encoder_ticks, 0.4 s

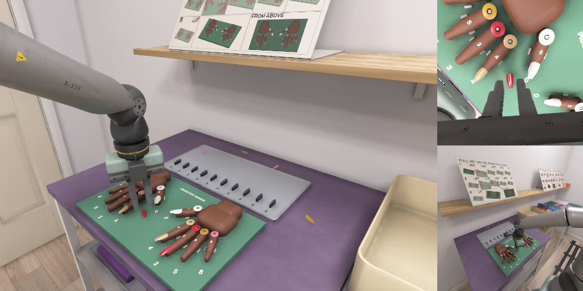R joints -51 -3 -39 124 -2 58 -51, 384 64 50, 0 0 -100, 89 -45 0, 18. Torso joints 299. Base. Camera 125 -398 414, 68 60 -42, 65 -76 -2
1470,2017,1602,3457,2024,2712,1473,18,299,0,0,2048

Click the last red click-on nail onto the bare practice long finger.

1477,2041,1600,3482,2041,2668,1455,18,299,0,0,2048
